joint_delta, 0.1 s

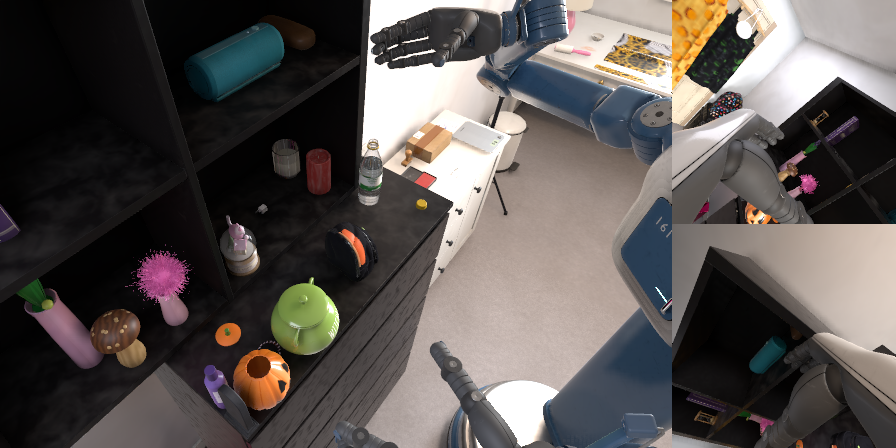R joints 53 67 -9 141 -134 89 -35, 635 -351 535, 84 54 -11, 51 -84 -18, 136, tips 21 -15 175, 30 148 177, 6 149 178, -18 150 173, -40 147 146. L joints 31 24 5 127 40 -69 90, 763 244 395, 55 -83 -10, -84 -55 1, 136, tips 21 15 175, 30 -148 177, 6 -149 178, -18 -150 173, -40 -147 146. Torso joints 724. Camera 867 449 956, -8 -66 -75, -99 11 0

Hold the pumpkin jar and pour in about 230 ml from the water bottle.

L500500500500500499500500
